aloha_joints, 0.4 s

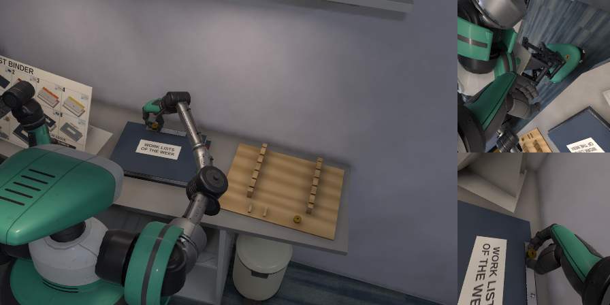R joints 83 9 -62 52 82 -65 -33, 647 45 916, 2 4 -100, 40 92 5, 21, tips 15 26 124, 24 60 125, 7 64 125, -10 40 61, -22 40 55. L joints 74 59 -27 130 131 -112 -110, 300 167 1099, 38 -43 -82, 91 2 41, 12, tips 15 -33 124, 21 -60 125, 4 -60 125, -12 -61 122, -27 -63 109. Torso joints 219. Base. Camera -311 -416 2050, 62 12 -77, 24 -97 5
[1.297, 1.026, -0.468, 2.272, 2.295, -1.956, -1.914, 0.12, 0.015, -0.033, 0.124, 0.021, -0.060, 0.125, 0.004, -0.060, 0.125, -0.012, -0.061, 0.122, -0.027, -0.063, 0.109, 1.447, 0.155, -1.082, 0.908, 1.433, -1.131, -0.568, 0.22, 0.015, 0.026, 0.124, 0.024, 0.060, 0.125, 0.007, 0.064, 0.125, -0.010, 0.040, 0.061, -0.022, 0.040, 0.055, 0.219, 0.000, 0.000, 0.000]

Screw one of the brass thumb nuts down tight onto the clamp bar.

[1.297, 1.026, -0.467, 2.272, 2.295, -1.956, -1.914, 0.12, 0.015, -0.033, 0.124, 0.021, -0.061, 0.126, 0.004, -0.060, 0.125, -0.012, -0.062, 0.122, -0.027, -0.062, 0.109, 1.447, 0.155, -1.082, 0.908, 1.433, -1.131, -0.568, 0.30, 0.015, 0.024, 0.124, 0.024, 0.069, 0.125, 0.007, 0.069, 0.125, -0.010, 0.040, 0.065, -0.021, 0.039, 0.059, 0.219, 0.000, 0.000, 0.000]
